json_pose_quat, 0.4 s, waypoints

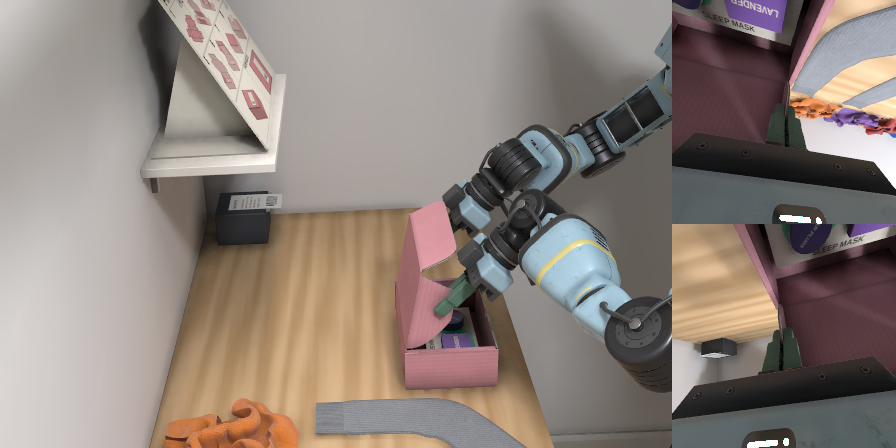R 512 -214 932, 70 -1 -71, 1 100 0, 2. L 511 -2 931, 70 1 -71, -2 100 0, 2. Base. Camera 656 1286 1716, 1 -90 -44, -100 1 -5
{"right": {"position": [0.512, -0.214, 0.932], "rotation": [0.381, 0.006, 0.924, -0.002], "gripper": 0.002}, "left": {"position": [0.511, -0.002, 0.931], "rotation": [0.380, -0.011, 0.925, 0.002], "gripper": 0.002}, "base": [0.000, 0.000, 0.000]}

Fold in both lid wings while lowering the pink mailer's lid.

{"right": {"position": [0.479, -0.213, 0.899], "rotation": [0.565, 0.014, 0.825, -0.001], "gripper": 0.000}, "left": {"position": [0.477, -0.002, 0.899], "rotation": [0.565, -0.019, 0.825, -0.001], "gripper": 0.000}}
